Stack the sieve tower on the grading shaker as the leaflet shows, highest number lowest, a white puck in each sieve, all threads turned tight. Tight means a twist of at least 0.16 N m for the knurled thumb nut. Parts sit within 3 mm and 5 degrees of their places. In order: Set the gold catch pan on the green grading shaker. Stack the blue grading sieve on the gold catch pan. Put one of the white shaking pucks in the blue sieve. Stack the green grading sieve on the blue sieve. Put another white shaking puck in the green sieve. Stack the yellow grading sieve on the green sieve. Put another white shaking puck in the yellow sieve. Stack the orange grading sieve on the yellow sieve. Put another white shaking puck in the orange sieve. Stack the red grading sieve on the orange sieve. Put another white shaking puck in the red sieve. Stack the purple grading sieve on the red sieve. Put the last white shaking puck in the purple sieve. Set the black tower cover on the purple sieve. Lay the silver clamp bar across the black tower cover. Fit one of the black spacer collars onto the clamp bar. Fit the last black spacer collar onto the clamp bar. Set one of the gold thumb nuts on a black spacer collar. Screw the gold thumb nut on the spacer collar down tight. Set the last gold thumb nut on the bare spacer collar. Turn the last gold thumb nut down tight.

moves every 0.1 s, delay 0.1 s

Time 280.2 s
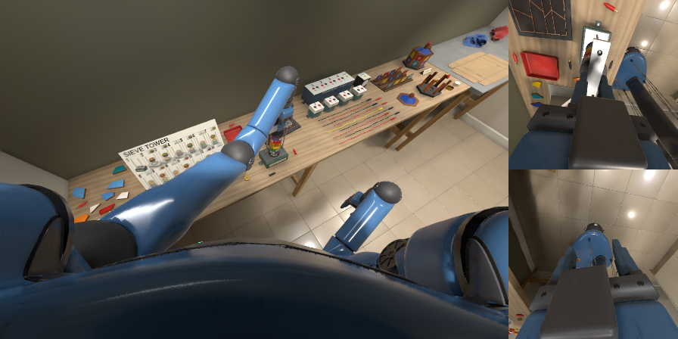C561 R607687296500600500574500432068e555651240 L526645381500600500547501412023e487603313

L500504500
L499504500
L499504500
L500505500
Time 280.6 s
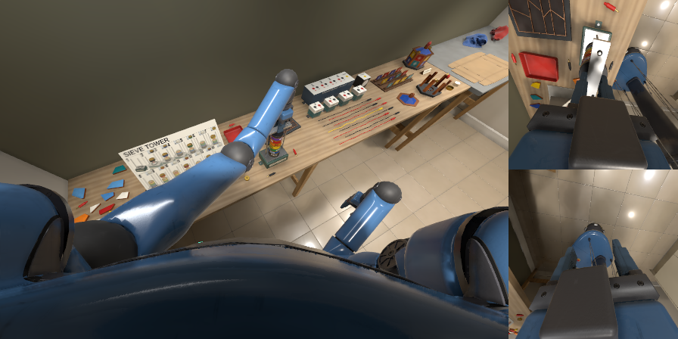C561 R607687296500600500574500432068e555651240 L526648381500600500547501412023e487603313

L500504500
L500504499
L500504499
L500504500
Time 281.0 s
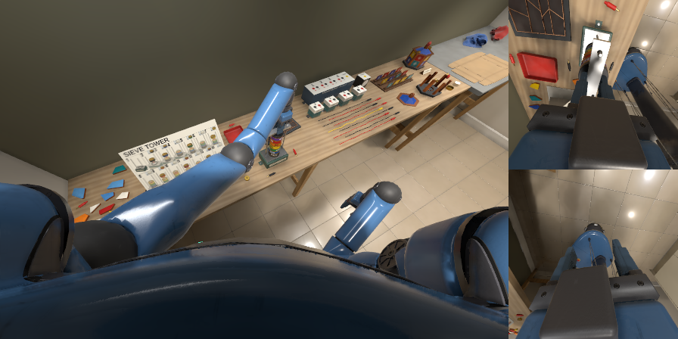C561 R607687296500600500574500432068e555651240 L526650381500600501547501412023e487604313

L500503500
hold
hold
L500501500500500500510
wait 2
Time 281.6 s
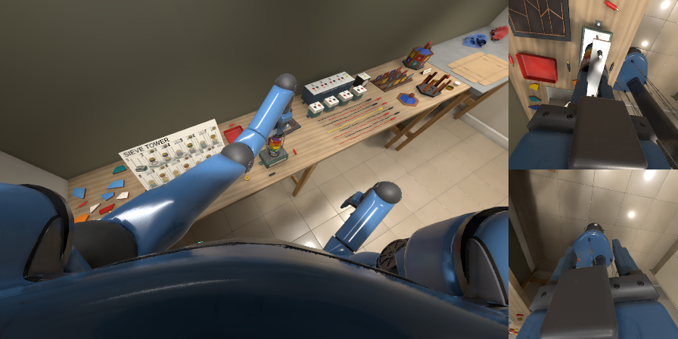C561 R607687296500600500574500432068e555651240 L526651381500600500547501412023e487604313

hold
hold
L500499500
L500495500
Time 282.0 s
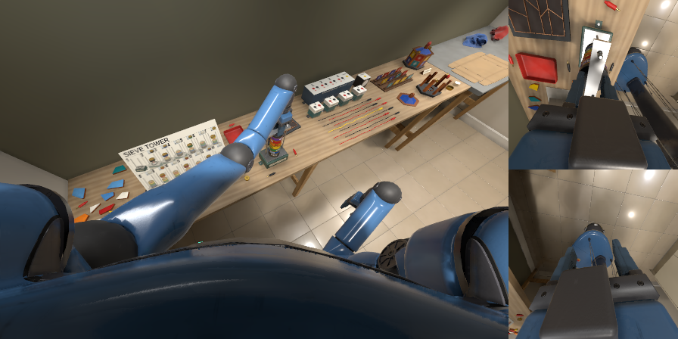C561 R607687296500600500574500432068e555651240 L526651381500600500547500412033e487604313

L500489499
L495485504500496499500
L488484512500489499500
L477489520499480500500
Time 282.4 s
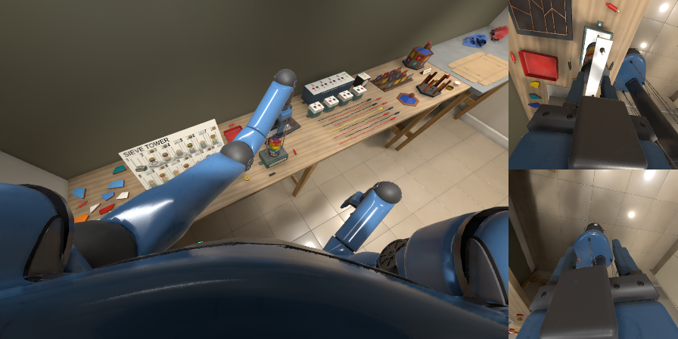C561 R607687296500600500574500432068e555651240 L524646384501600501554500416033e485602315

L465498527500470500500
L456507525501462499500
L452515516502459499500
L452522501503459499500
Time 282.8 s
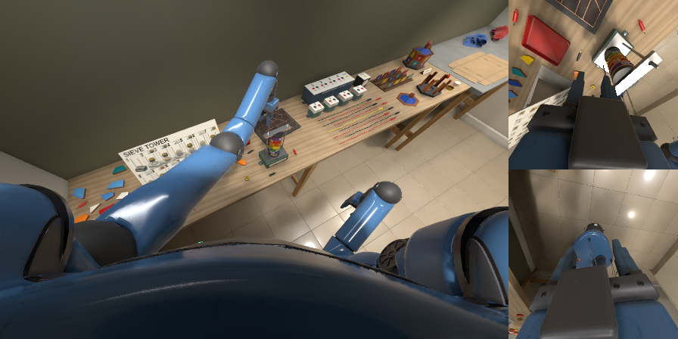C561 R607687296500600500574500432068e555650240 L509647393501600501586500448033e479599319

L454526483504462499500
L457529469504465499500
L461530461504468500500
L463530458504470501500
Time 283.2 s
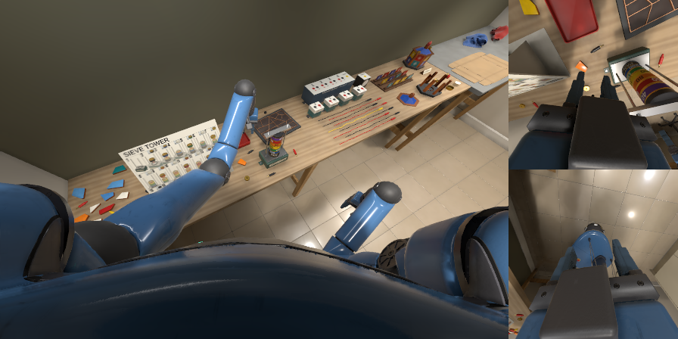C561 R607687296500600500574500432068e555651240 L487661382500600508600500508033e465626304

L463530457504471501500
L463530457504471502500
L460529458504471502500
L457526459503471502500
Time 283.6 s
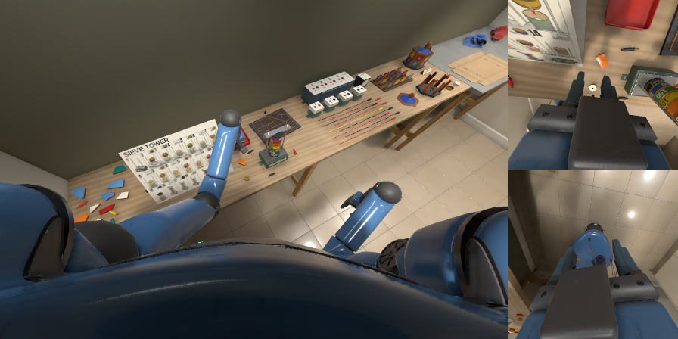C561 R607687296500600500574500432068e555651240 L470674363493599513586499551033e456642282

L454522460501471502500
L451518461500472501500
L449514463499473500500
L447511464498474499500
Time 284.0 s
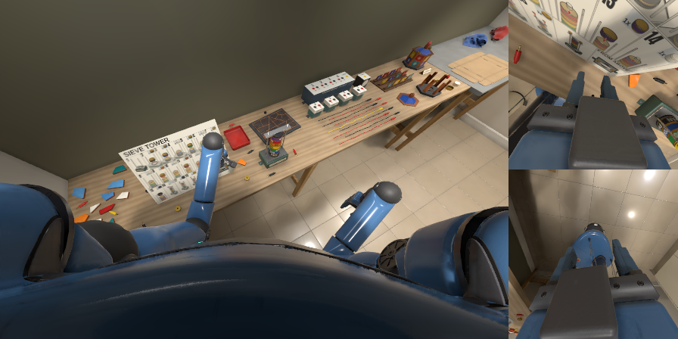C561 R607687296500600500574500432068e555651240 L452681348487599511561499579033e450647268

L446509465498475498500
L446506466499476498500
L445504467499476497500
L445503468499476497500
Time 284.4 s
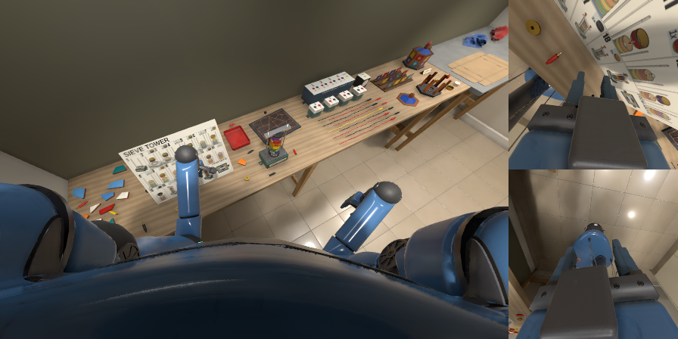C561 R607687296500600500574500432068e555651240 L425685330489599503522499598033e445650253

L444503469499477496500
L444502470499477495500
L443502472499477494500
L443502474500478494500
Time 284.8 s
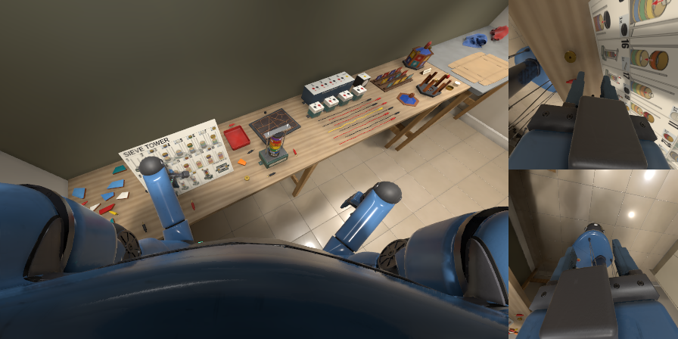C561 R607687296500600500574500432068e555651240 L401686316497600500486500599033e442650251

L442501475502478493500
L441502478503478491500
L440502482504477490500
L442504490507479487500
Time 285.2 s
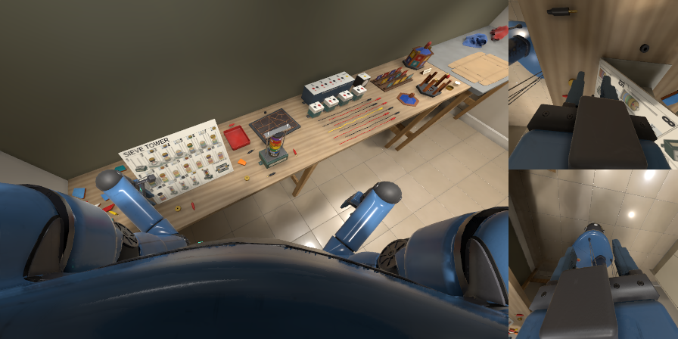C561 R607687296500600500574500432068e555651240 L375687306510599505453500588033e431648256

L447506501510482484500
L459508515513486482500
L477511530516493480500
L492512539517498480500
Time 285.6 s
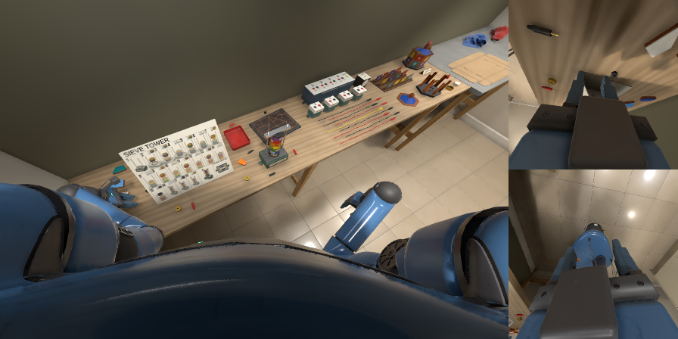C561 R607686296500600500574500432068e555651240 L358691312534590528436501577033e411641262

L503511541515502483500
L509511539513505486500
L510509530509504490500
L507506518505503495500
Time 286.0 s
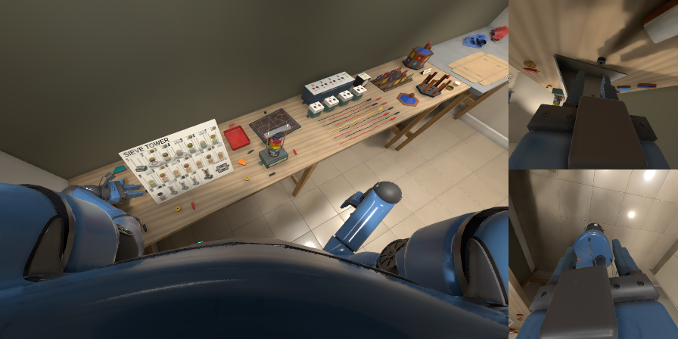C561 R607687296500600500574500432068e555651240 L360696326553574541439501579033e399634267

L504504508503502498500
L502502503
L501501501
hold
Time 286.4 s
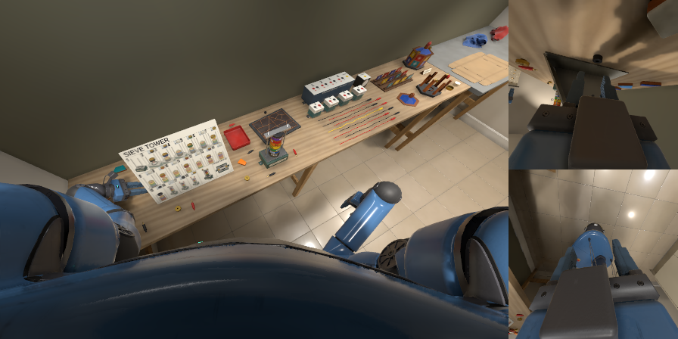C561 R607687296500600500574500432068e555651240 L361698329556571542440500580033e395630270

hold
L499505501
L498511501
L498514500
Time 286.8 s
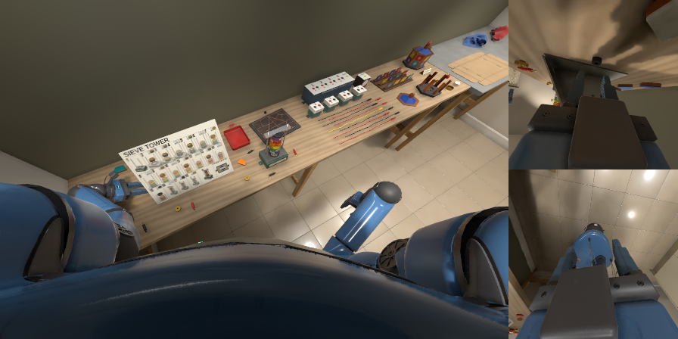C561 R607687296500600500574500432068e555651240 L361699330556571542440500580033e395630271

L499515500
L499511500
L500506500500500500467
hold
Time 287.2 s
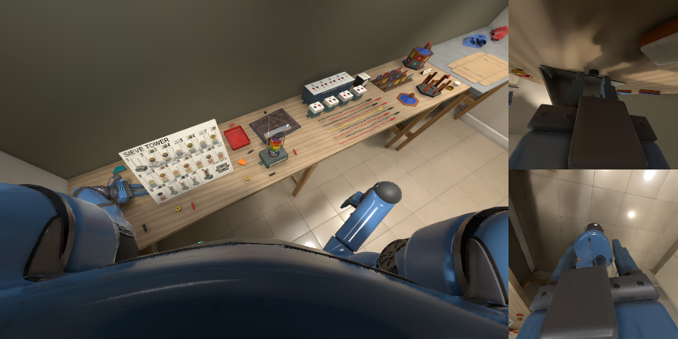C561 R607687296500600500574500432068e555651240 L361705330557571542440500580033e389624273

L500500500
hold
hold
hold
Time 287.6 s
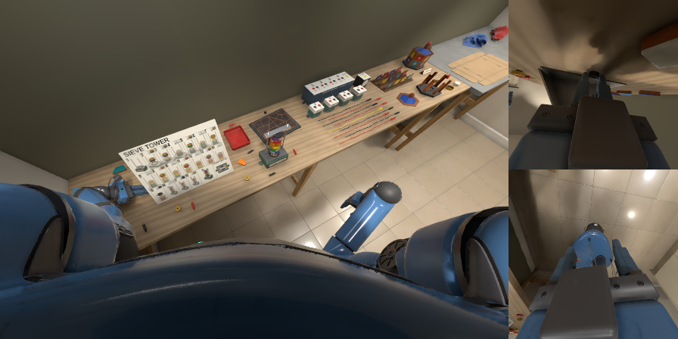C561 R607687296500600500574500432068e555651240 L361705330557571542440500580017e389624274

hold
hold
L500493500
L499486498
L495480488500498500500
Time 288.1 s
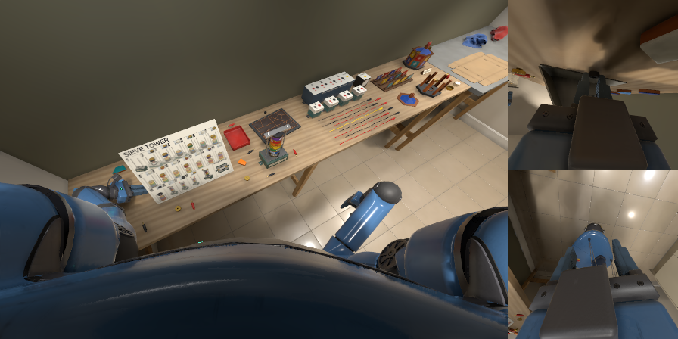C561 R607687296500600500574500432068e555651240 L360702329556571542440500580016e392627272

L491476476500496500500
L490477460500494500500
L490482446500492500500
L491492438500490499500
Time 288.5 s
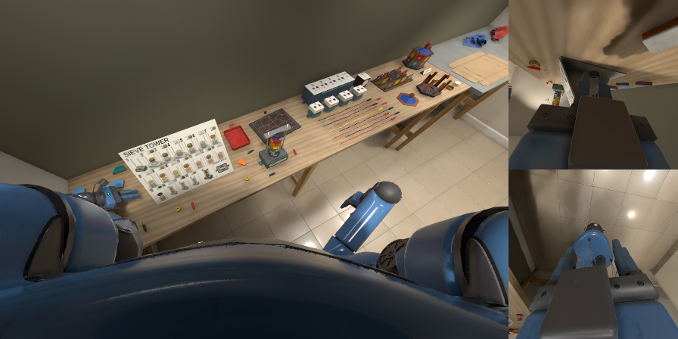C561 R607687296500600500574500432068e555651240 L356693313552572547433500574016e400636260

L491503437500490500500
L491513442500491500500
L491520451499493500500
L493522466499495500500
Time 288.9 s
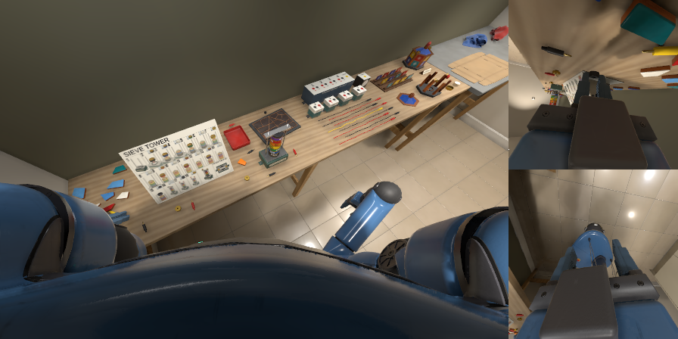C561 R607687296500600500574500432068e555651240 L353696291545571553424500565016e404640251

L496521480500497500500
L498516491
L499510498
L500505500
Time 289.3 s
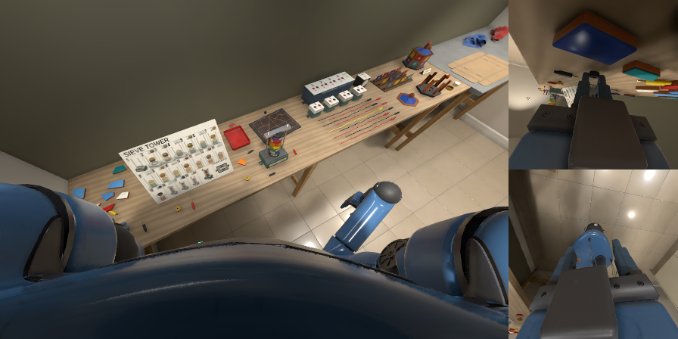C561 R607686296500600500574500432068e555651240 L351705283544571555422500562016e402639247

hold
hold
hold
L500500500500499500510
hold
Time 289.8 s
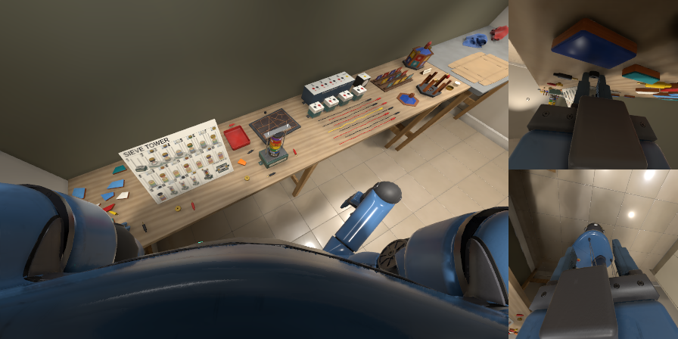C561 R607687296500600500574500432068e555651240 L351705283543572555422500562016e402639247

hold
hold
hold
hold
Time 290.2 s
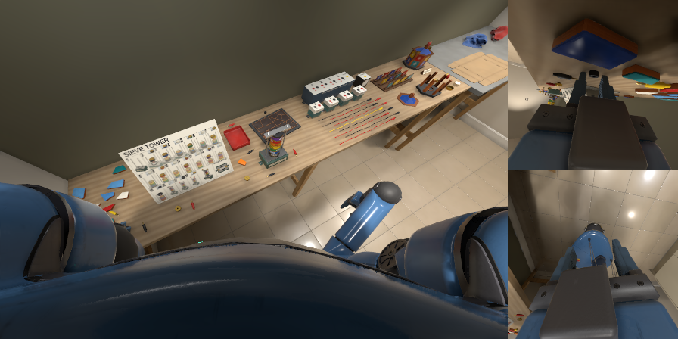C561 R607687296500600500574500432068e555651240 L351705283543572555421500562026e402639247

L500500500498500502500
L500500500495500504500
L500502500489501508500
L500503500484501513500
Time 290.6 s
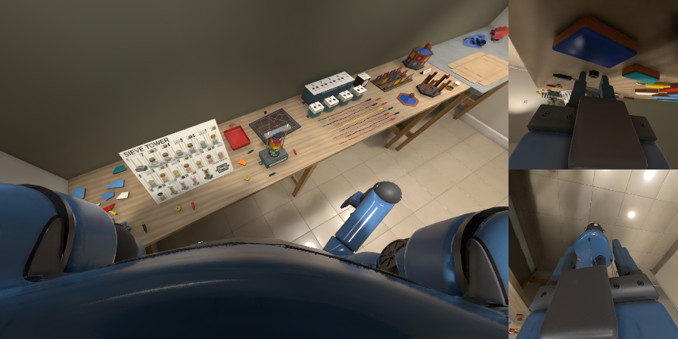C561 R607686296500600500574500432068e555651240 L351705283541575552421500562026e404640247

L499503498480500516500
L498503496477499518500
L497503496478499518500
L497503497480500516500
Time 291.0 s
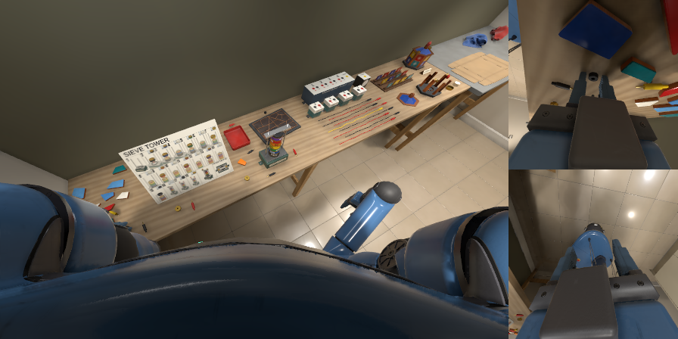C561 R607687296500600500574500432068e555651240 L350707282518596523421500562026e419646251

L497502497483500513500
L498501499488500510500
L500501500493500506473
hold
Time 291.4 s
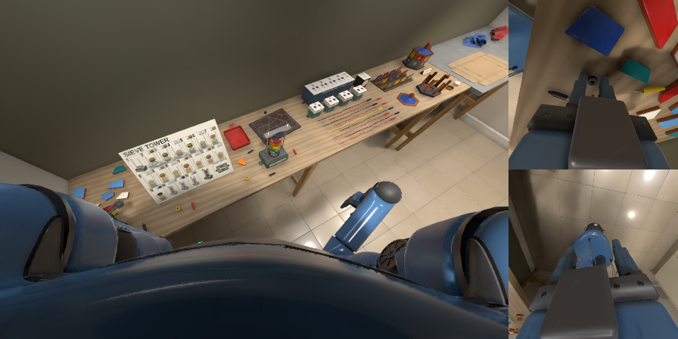C561 R607687296500600500574500432068e555651240 L350707281500600501421500562026e425647253

hold
hold
hold
hold
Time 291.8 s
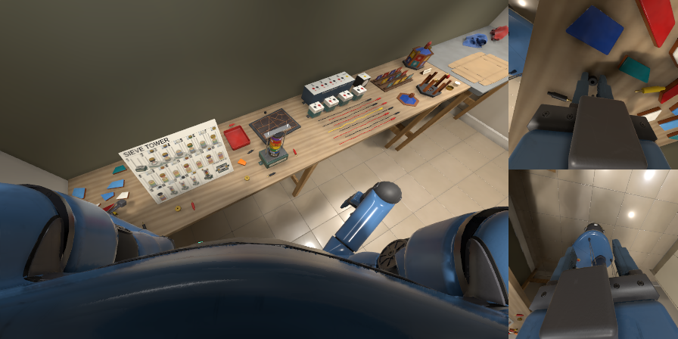C561 R607687296500600500574500432068e555651240 L350708281499600500421500562017e425647253

hold
hold
L500493500
L502485501500501500500
L512478505500504500500
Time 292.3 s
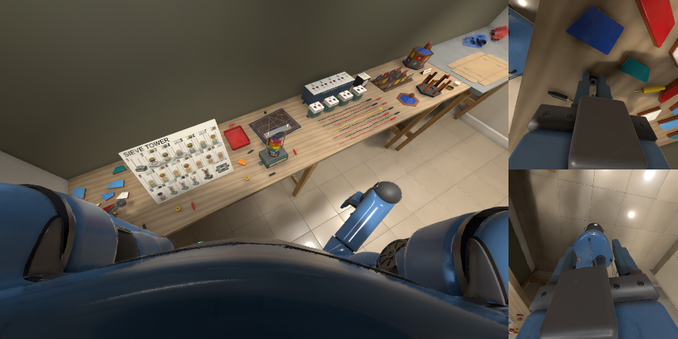C561 R607687296500600500574500432068e555651240 L350705281499600500421500562016e425647253

L525474511500508500500
L540474519500513499500
L552478524500516499500
L557484527500518499500
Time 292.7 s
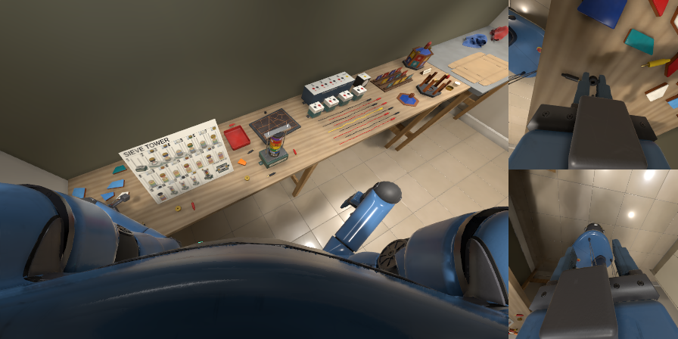C561 R607686296500600500574500432068e555651240 L363695288499600500432500573016e435650251

L559488527500519499500
L559493528500519499500
L559497528500519499500
L560499528501518499500
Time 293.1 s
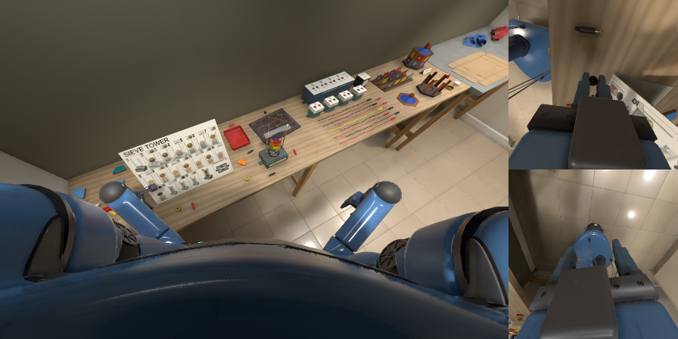C561 R607687296500600500574500432068e555651240 L388690300499600499455500589016e445651245

L560501528501518499500
L560503528500519499500
L560503528500519499500
L560502529501519499500
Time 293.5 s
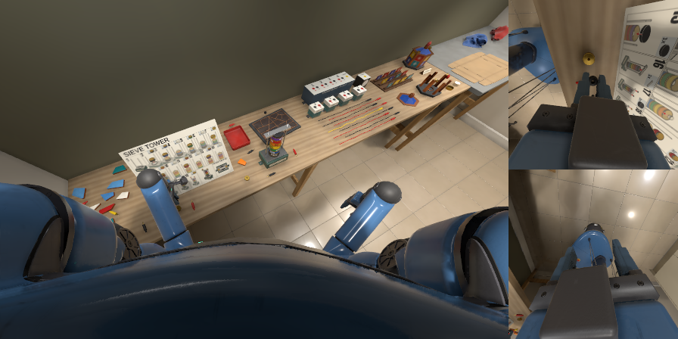C561 R607687296500600500574500432068e555651240 L415690312499600499482500598016e448650242

L560501529501519499500
L560500529500519499500
L560500529500519499500
L560499529500519498500
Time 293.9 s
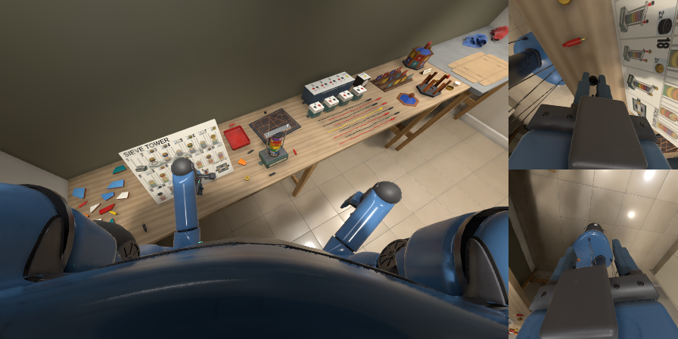C561 R607686296500600500574500432068e555651240 L437691323499600500507500600016e446651246

L560498528500519498500
L561497529500520499500
L561498529500520499500
L561498529500519499500
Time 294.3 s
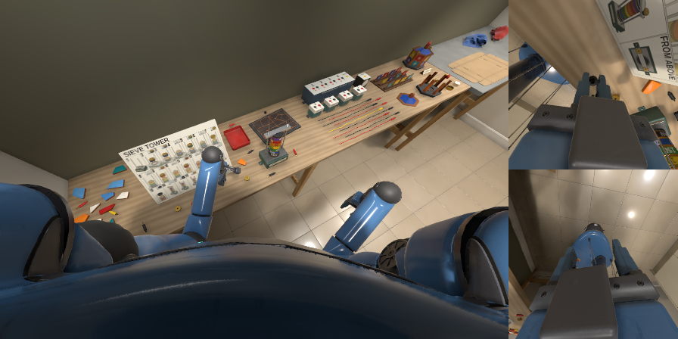C561 R607687296500600500574500432068e555651240 L467690337499600500539501592016e451648263

L559497528501518499500
L554497525501517499500
L546498522500514499500
L533498516500509500500
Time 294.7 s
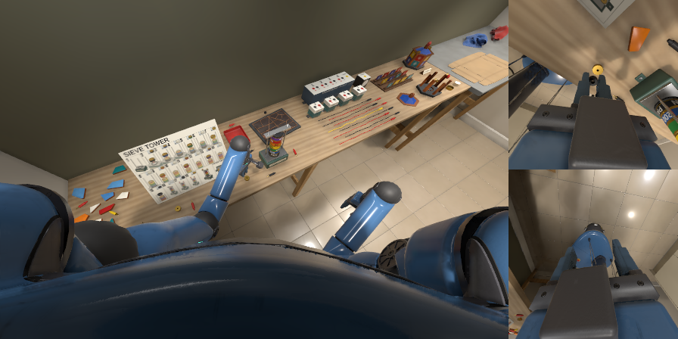C561 R607687296500600500574500432068e555651240 L491689348500600500561500579016e461643277

L520498510501506500500
L509499504
hold
hold
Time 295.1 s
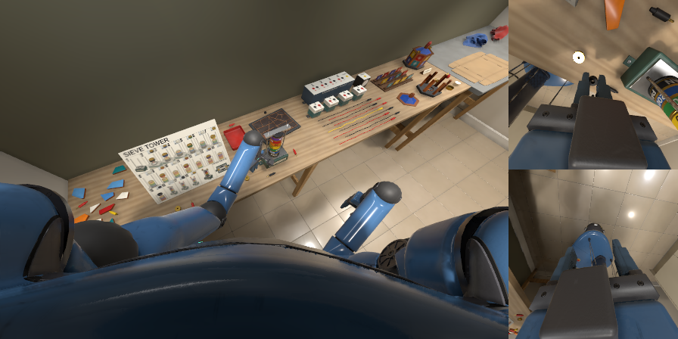C561 R607687296500600500574500432068e555651240 L498689352500600500567500574016e464641280

hold
hold
R500495500e500495500 L500495500e500495501
R500487500e500487500 L500487500e500487501
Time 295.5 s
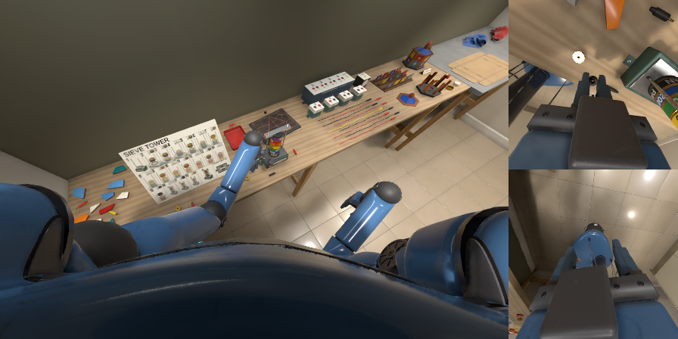C561 R607687296500600500574500432068e555651240 L498689352500600500567500574016e464641280

R500479500e500481500 L500479500e500480501
R500475499e501479501 L500475500e500478501
R500474499e501479501 L500474500e500479501
R500477500e501480501 L500477499e500479501
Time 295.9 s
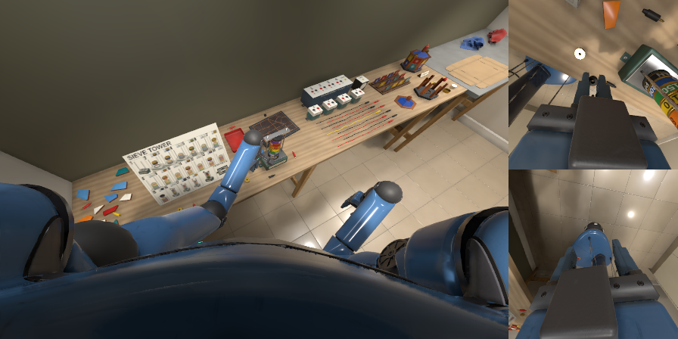C561 R607685296500600500574500432068e555651240 L498687352500600500567500574016e464641280

R500481500e500480500 L500481500e500480500
R500486500e499480499 L500486500e500480500
R500493500e499486499 L500493500e499487500
hold
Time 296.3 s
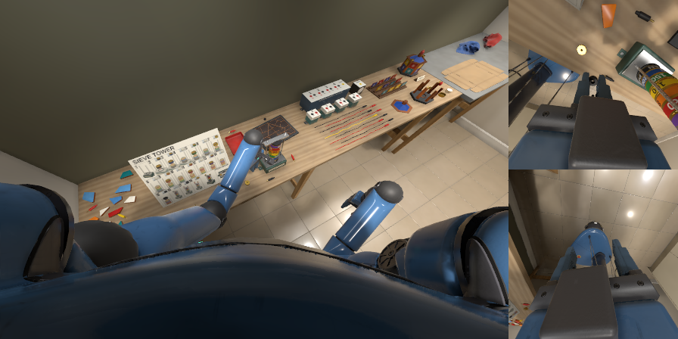C561 R607686296500600500574500432068e555650240 L498688352500600500567500574016e464641280

hold
hold
hold
L500494504500499500500
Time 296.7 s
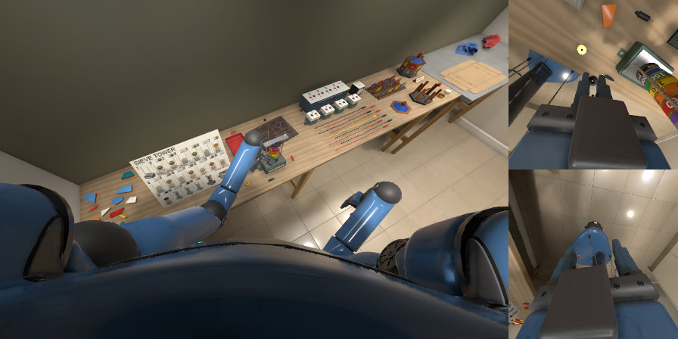C561 R607687296500600500574500432068e555651240 L498689352500600500567500574016e464641280

L501488510499498500500
L502478519
L503468527
L503459533500499499500
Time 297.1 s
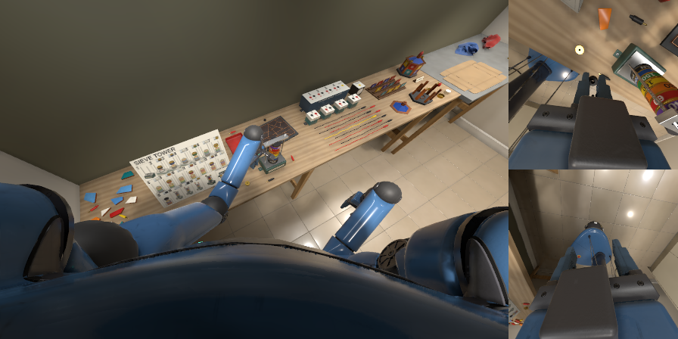C561 R607687296500600500574500432068e555651240 L499682358500600500566500575016e467636289

L503453536500498499500
L506453533
L511457527
L523468516501502501500
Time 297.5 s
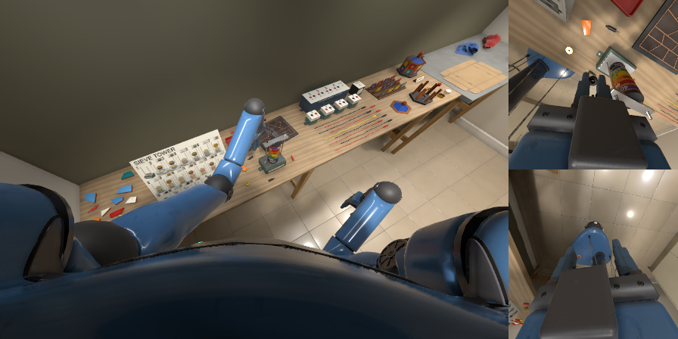C561 R607687296500600500574500432068e555651240 L501664371501600499564500576016e470627300

L533479507501504500500
L530492501500504500500
L521502499500503500500
L511507498
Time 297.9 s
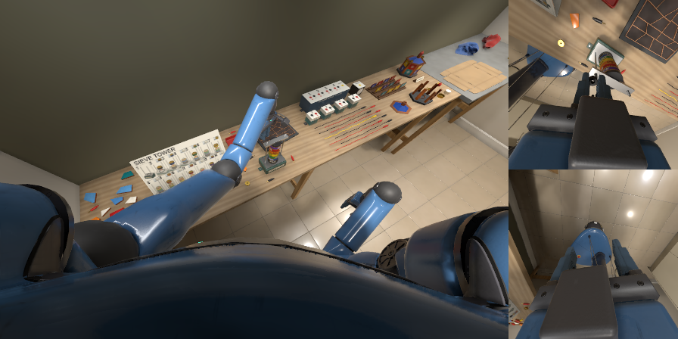C561 R607687296500600500574500432068e555651240 L513655376500600499568501573016e479617307

L503507499
L499507500
L499505500
L500503500
